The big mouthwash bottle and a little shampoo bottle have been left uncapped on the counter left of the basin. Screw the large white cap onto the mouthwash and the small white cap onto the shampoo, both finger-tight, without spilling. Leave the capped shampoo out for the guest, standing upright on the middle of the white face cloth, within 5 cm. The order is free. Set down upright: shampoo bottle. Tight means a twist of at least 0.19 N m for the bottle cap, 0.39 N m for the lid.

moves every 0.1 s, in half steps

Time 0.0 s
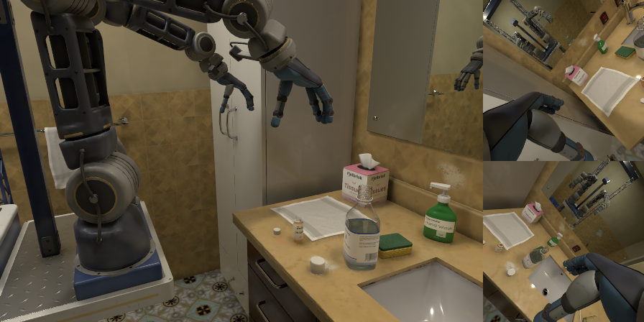C517 R528533408500600500592500539081t513490603i518589604m503590605r489590602e426473405 L497543520500600500408500461081t513510603i518411604m503411605r489410602e406472471

R497498499 L497498499
hold
Li501500500r500509501
Lm501500500r500536496
Li502500500m502500500r502554473
Lr502544457
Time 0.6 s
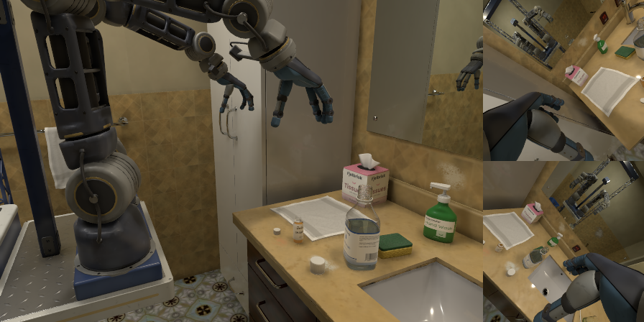C517 R528533409500600500592500539081t513490603i518589604m503590605r489590602e426473405 L497543520500600500408500461081t513510603i519411604m504411605r489447596e406472471

Lr502520462
hold
Lr500501494
Lr500499496
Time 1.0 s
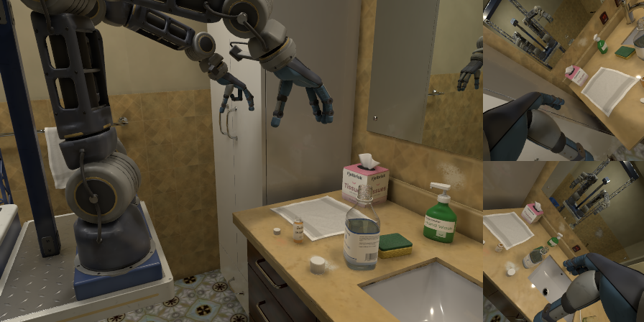C517 R528533409500600500592500539081t513490603i518589604m503590605r489590602e426473405 L497543520500600500408500461081t513511603i520411604m505411605r491467559e406472471

hold
Ri501500500r500491501
Rm501500500r500464495
Ri502500500m502500500r502447473
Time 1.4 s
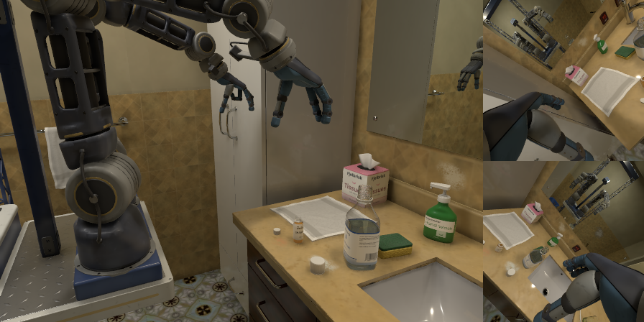C517 R528533409500600500592500539081t513490603i518589604m504590605r489576603e426473405 L497543520500600500408500461081t513511603i520411604m505411605r491466556e406472471

Rr502457456
Rr502481464
Rr501496481
hold
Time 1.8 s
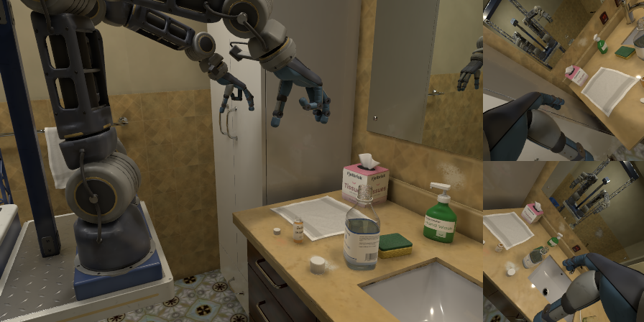C517 R528533409500600500592500539081t513489603i520589604m505590605r491534560e426473405 L497543520500600500408500461081t513511603i520411604m505411605r491466556e406472471

Rt500501500i500499500m500499500r500500495 Lt500499500i500501500m500501500
R497508508500496500500t500512501i500485501m500488500 L495498493505498496500t500488501i500515501m500512500
R496526523500492500500t500512501 L490498485509498490500t500489501
R496544538500486500500t500514501i500488500m500488500 L484498476515496483500t500488501m500512500
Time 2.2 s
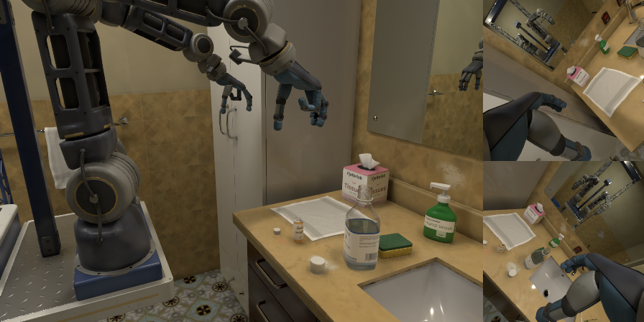C517 R528536411500600500591500542068t513499604i520577606m505580605r491534556e426473405 L496543518503600503408504460068t513502604i520423606m505420605r491466556e403472469

R495558552500480500500t500511500i500496500m500488500 L481498469520492479500t500495500m500505500
R496564558500476500500t500506500i500495500m500495500 L483496468523492476500t500498500m500501500
R495568562502476499500t500505500m500495500 L488496475524494475500t500491500i500505500m500504500r500500499
R495570562502476499500t500505500 L498496484524494475500t500498500i500501500m500501500
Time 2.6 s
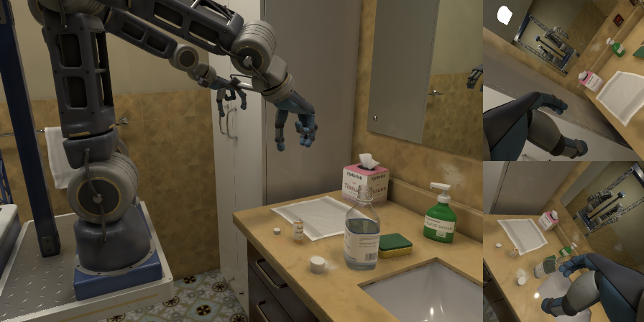C517 R527549423500600500583500556050t513508605i520570605m505571605r491534555e432472406 L494542513520596520413527458057t513495605i520427605m505425605r491466556e395474459

R495570562500476500500t501514499i500494500m500493499r500500498 L506498493524494475500t500492500i500503500m500504500
R497568562500478500500t500505500i500497500m500497500r500500499 L520498507524494475500t500503500i500498500m500500499
R496566560500478500500t500497500i500501500m500501500r500500501 L535498522523494476500t500503500m500499500r500500501e566502471
R496566560500476500500i500502500m500502500r500500501 L546502533518496475500m500499500e569496515
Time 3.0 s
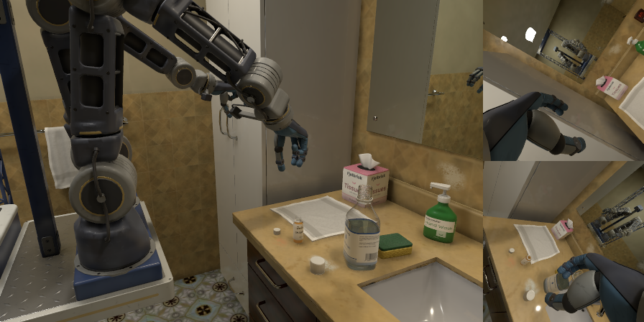C517 R527565437500600500572501570039t513515604i520567605m505567605r491534555e444473409 L499542515536586538422549461054t513493605i520427605m505427605r491466555e404475447

R495568562502476499500 L549508536511496474500e564490556
R495570562502476499500 L543514526497496476500e542488578
R495568562500476500500 L527520508482500482500e518490575
R495568562499476498500 L516526496471504486500
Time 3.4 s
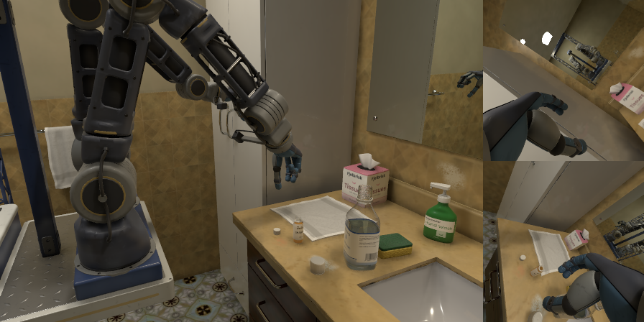C517 R527581451499600500558501581045t513511605i520568605m505568605r491534555e458476414 L509545520548579537432561458056t513495605i520427605m505426605r491466556e413473460

R495568562501476497500 L511526491466504486500
R497568562502476499500 L511528491466502486500
R497568562500478500500 L512528493467502488500
R497570562500480500500 L511528491469504487500
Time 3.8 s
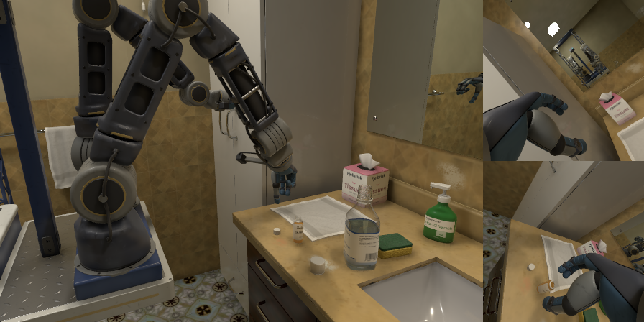C517 R526596464500600500543500590045t513511605i520568605m505568605r491534555e474483420 L512551518557581516437555445056t513495605i520427605m505426605r491466556e414473473

R496570560500482500500 L511528491468504485500
R496570558502486499500 L511530491466504486500
R496568558502490499500 L512528493467504488500
R497562551500492500500 L510526494472502490500
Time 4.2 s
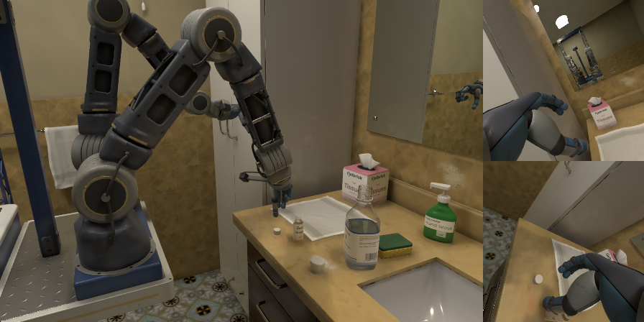C517 R525612478499600500533500594045t513511605i520568605m505568605r491534555e487494429 L515558516565576494441546434056t513495605i520427605m505426605r491466556e417475488

R497550540499492498500 L509520494477502490500
R497532525 L504512494484502493500
R497512510 L501504497
hold
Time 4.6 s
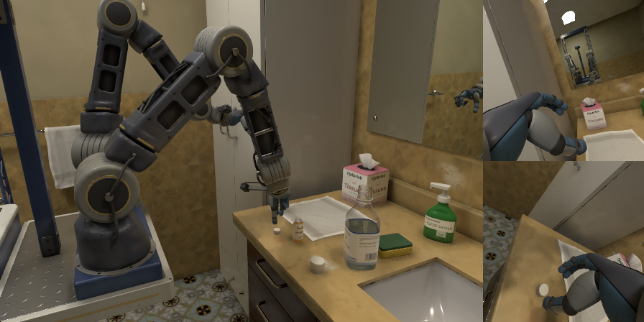C517 R525620484500600500530500596045t513511605i520568605m505568605r491534555e492500436 L517561514569571485442541429056t513495605i520427605m505426605r491466556e418477496

hold
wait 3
L497498499
R497496499 L495496498
hold
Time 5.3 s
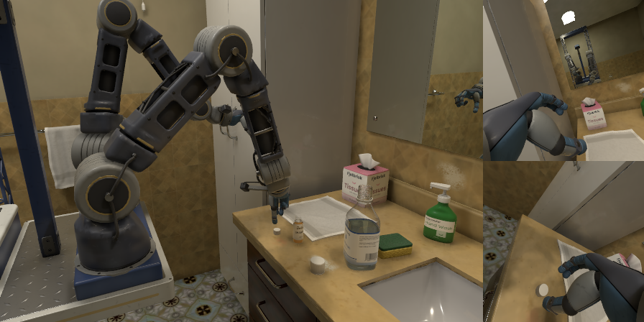C517 R525619484500600500530500596045t513511605i520568605m505568605r491534555e491500436 L517561514569571485442541429056t513495605i520427605m505426605r491466556e418477496

hold
hold
R499516498t500504500i500499500m500499500
R500536500t500511499i500495500m500495500r500500499
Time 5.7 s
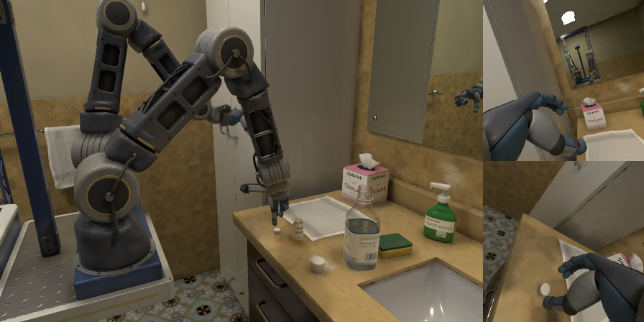C517 R525622484500600500529500596043t513512605i520568605m505568605r491534555e492501436 L517561514569571485442541429056t513495605i520427605m505426605r491466556e418477495

R500544500t500505500i500498500m500498500r501500500
R501542497t500511498i500494499m500494499r500500498
R499534498t500495500i500501500m500501500r500500501
R499522498i500501500
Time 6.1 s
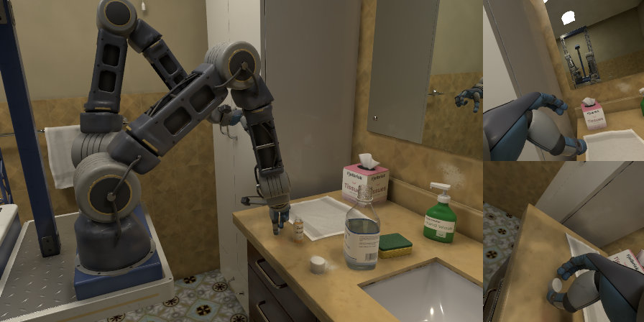C517 R525631483500600500530500596034t513518604i520564605m505564605r492534555e496508441 L517561514569571485442541429056t513495605i520427605m505426605r491466556e418477495

R500512500t500493501m500502501e502512514
R500508500e498510516 Le497502510
Re500508511
hold
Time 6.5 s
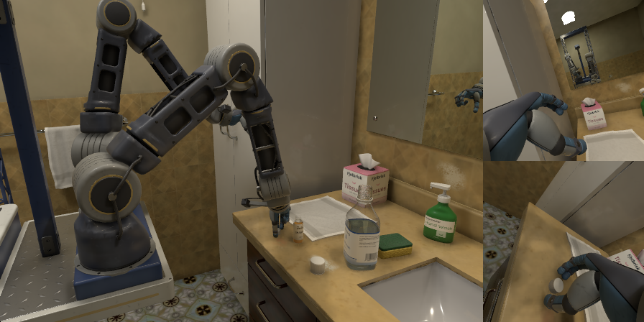C517 R526631484500600500529500596038t513514604i520564605m505564605r492534556e495509444 L517561514569571485442541429056t513495605i520427605m505426605r491466556e417477496

Rt499499500i500502500m500502500
hold
Rt499506500i500495500m500495500
R496502495t500512500i500489500m500489500
R493496494
Rt500512500i500488500m500488500
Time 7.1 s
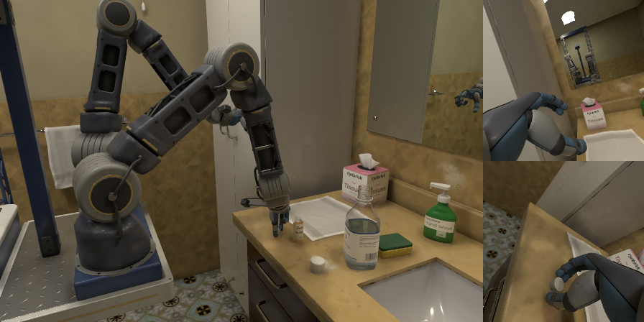C517 R525631483500600500530500596023t513521605i520556605m505556605r492534556e495508443 L517561514569571485442541429056t513495605i520427605m505426605r491466556e417477496

Rt500510500i500496500m500496500 L498500496497500499500
Rt500498500i500498500m500501500 L498516490492502497500
Rt500505498i499498499m500498499r500500499 L499536481484502493500
Rt501512495i499494498m500493497r500500497 L503554475474502489500
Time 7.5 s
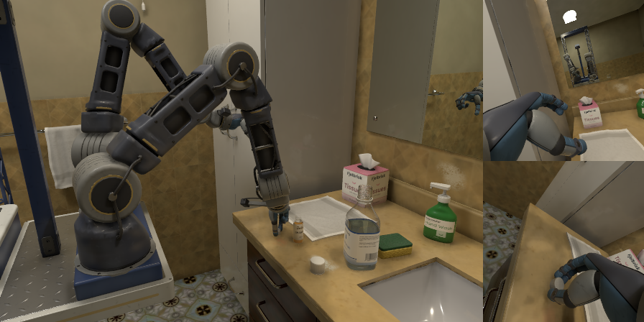C517 R525631483500600500530500596017t513524605i520553605m505554605r492534556e495508444 L517565512570568480442538427056t513495605i520427605m505426605r491466556e419480502

Rt502518493i499492497m500491496 L507566469469502487500
R500496500t502517494 L509574468466504486500
R502490499500498500500i498491497m499491496r500500498 L508578467466504486500
R501472497500494500500r500500498 L505580464464504486500
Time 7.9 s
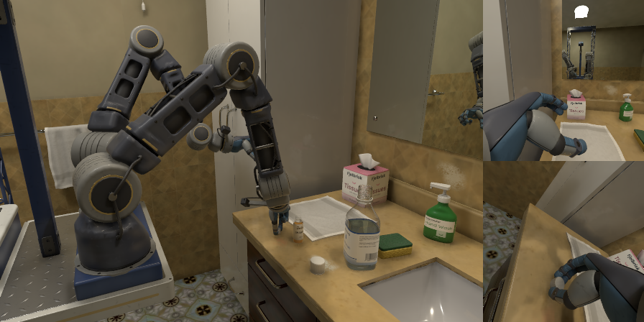C517 R525630483500600500529500596014t513526604i520552605m505553605r492534553e495508443 L519580505576554463444525421056t513495605i520427605m505426605r491466556e429497527

R502450495500488500500r500500498 L499582460464504486500
R509430490500478500500 L491580456466502486500
R514420486502468499500m500492497r500500498 L486576454469502487500
R517418482500464500500 L485574448469504487500
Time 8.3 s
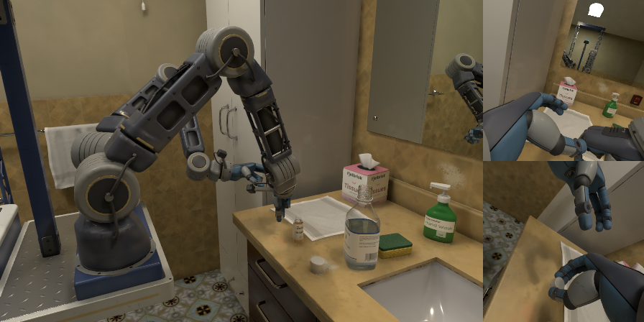C517 R527617482501600501514499599014t513526604i519552605m505552605r492534550e492500434 L518597495579535450444509418056t513495605i520427605m505426605r491466556e440526545

R518422480498462501500 L490574444469504487500
R521446476499462503500t501516495r500501498 L514570445479502491500
R525474472501462502500 L542564448490500497500
R531496470500462500500 L549552456
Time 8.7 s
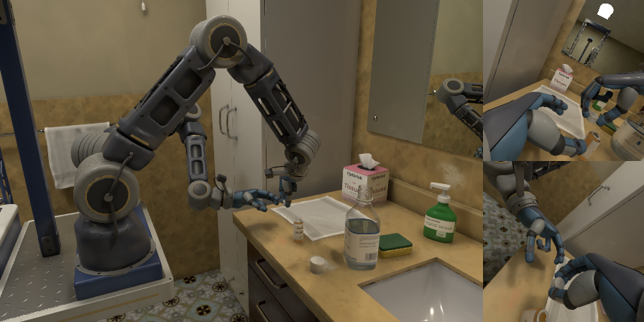C517 R532605477500600500486500599014t513526604i519552605m505552605r492535548e490497432 L521612483580521444443500418056t513495605i520427605m505426605r491466556e451554548

R533504469500464500500e530530505 L540540466
R528506473500470500500r500501499 L523522482
R520504479500476500500 L508506493
R510500487500486500500
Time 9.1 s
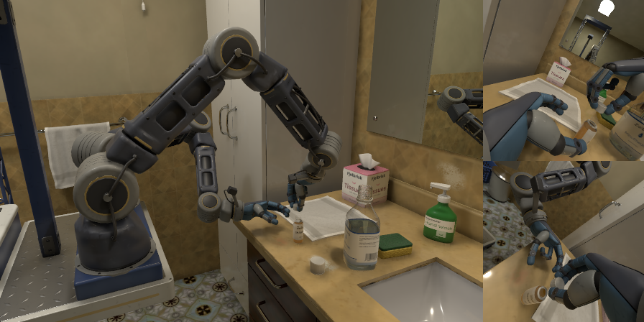C517 R539606471500600500463500593014t513526604i519552605m505552605r492535547e496503432 L527618479580521444443500418056t513495605i520427605m505426605r491466556e457560544

hold
hold
hold
Rt500517494r500501500
hold
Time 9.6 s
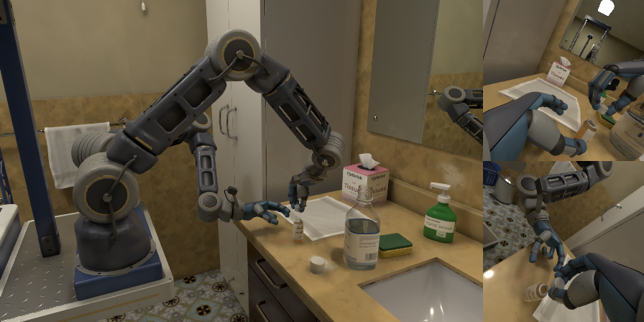C517 R539606471499600500461500592014t513526604i519552605m505552605r492536547e496503432 L527618479580521444443500418056t513495605i520427605m505426605r491466556e458560544

hold
hold
hold
R498498501
hold
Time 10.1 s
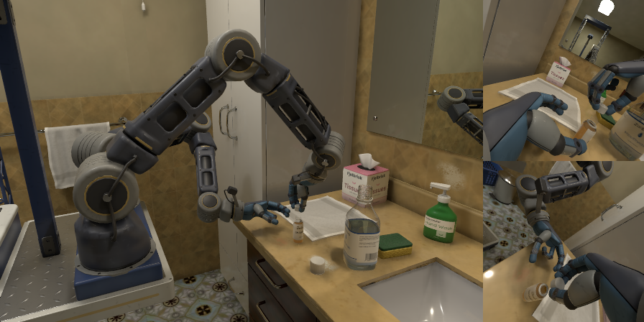C517 R539606471499600500461500592014t512526604i519552605m505552605r492537547e496503432 L527618479580521444443500418056t513495605i520427605m505426605r491466556e457560544

hold
hold
R497500499 L508500493t500496500i500505500m500505500
R497502499 L516502487
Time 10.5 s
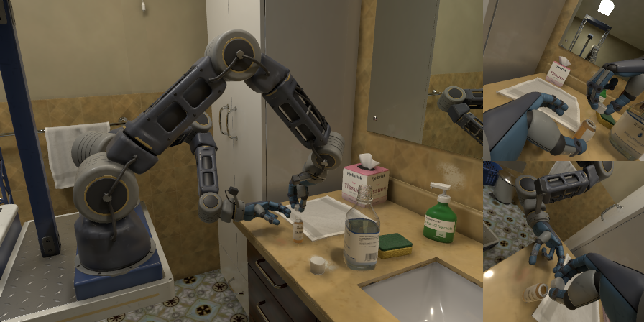C517 R539606471499600500461500592014t512526604i519552605m505552605r492537547e496503432 L529618478580521444443500418052t513493605i520429605m505429605r491466556e458560544

R499504498 L523504482t500496500
R499504498 L527506481i500501500r500500499
R499504498 L530508477t500491499i500504499m500504499r500500498
R497504499 L528506478t500497500i500502500m500502500r500500499
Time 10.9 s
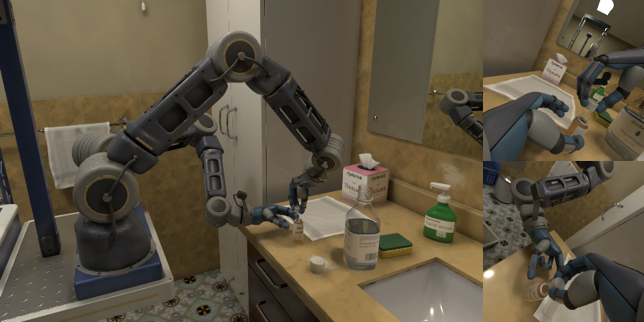C517 R539608471499600500461500592014t512526604i519552605m505552605r492537547e497504432 L535620474580521444443500418041t513487604i520433605m505433605r491466555e463563540

R497502499 L524506479t500501500i500499500m500500501r500500501e516518487
R497502499e498504501 L518504486t500503500i500498500e511516491
Re503500501 L510500492i500499500m500499500e508506493
hold
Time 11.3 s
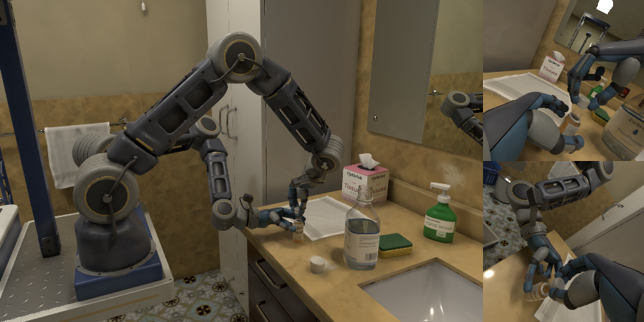C517 R539608471499600500461500592014t512526604i519552605m505552605r492537547e497505432 L538621471580521444443500418045t513489604i520432605m505432606r491466556e466565537

hold
hold
Lt500494500i500506500m500506500
Lt500488500i500512500m500512500
Lt500488500i500512500m500512500
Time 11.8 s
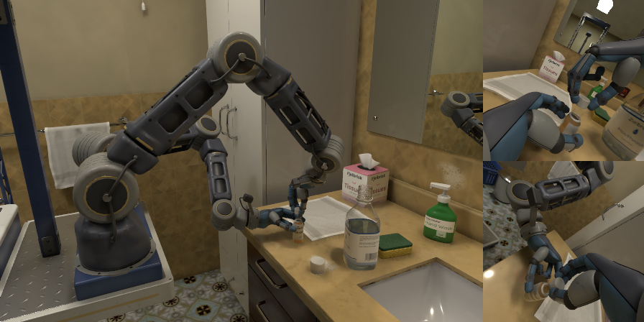C517 R539608471499600500461500592014t512526604i519552605m505552605r492537547e497505432 L538621471580521444443500418034t513484604i520438605m505437605r491466556e466565537

L498500501t500489500i500511500m500511500
Lt500501500i500501500m500501500
Lt501489497i499504499m500505498r500500499
Lt502477492i498509497m499509495r500500497
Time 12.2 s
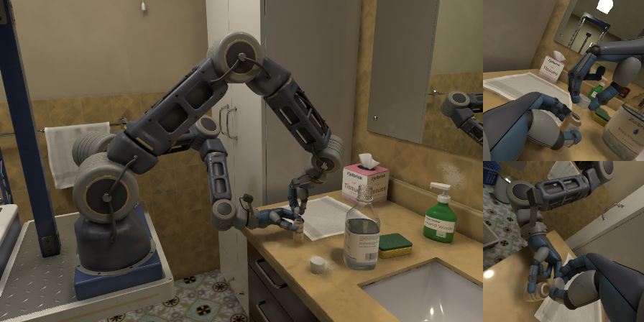C517 R539608471499600500461500592014t512526604i519552605m505552605r492537547e497505432 L538621471580521444443500418025t513481605i520443606m505443606r491466556e466565537

L499498498t503469487i498514495m499514493
Lt502471489
Lt502471489i498517495m500516494r500500498
Lt502471488r500500498
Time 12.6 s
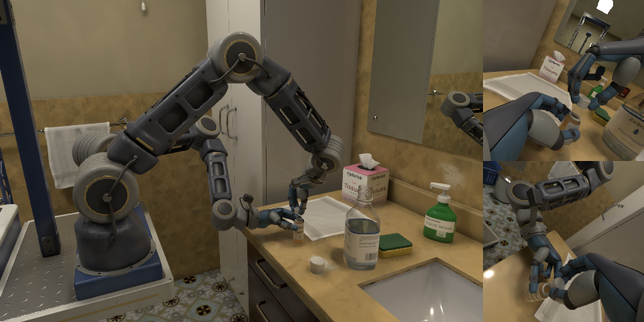C517 R539608471499600500461500592014t512526604i519552605m505552605r492537547e497505432 L538621471580521444443500418022t513479604i520444605m505444605r491466553e466565537

Li498516495r500500498
hold
Lr500500498
Rt502516495i499491497m500491496
hold
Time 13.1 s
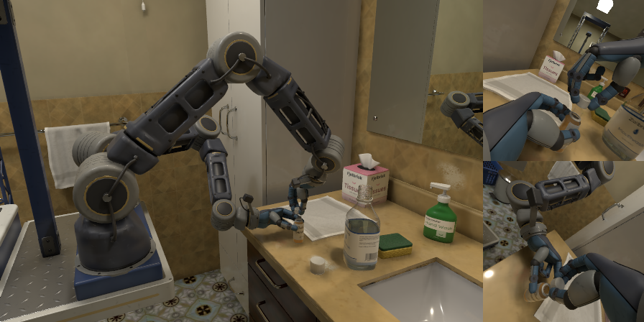C517 R539608471499600500461500592014t512526604i520552605m505552605r492537547e497505432 L538621471580521444443500418022t513479604i519444606m506444605r491466550e466565537

Lr500499498
L497502499
L497504499
hold
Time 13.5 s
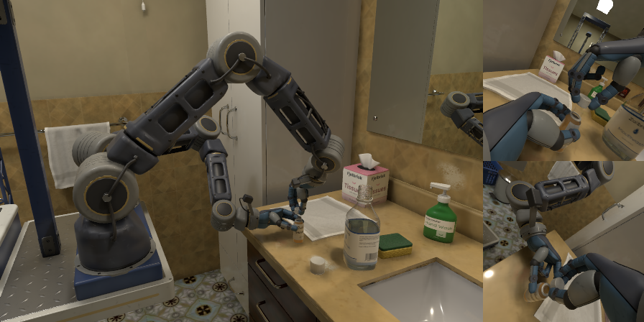C517 R539608471499600500461500592014t512525604i520552605m505552605r492537547e497504432 L538621471580521444443500418022t513479604i519444606m506444605r491465548e466566537

Lr500499499
hold
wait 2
R495502493504500490500
R494506490511500480500
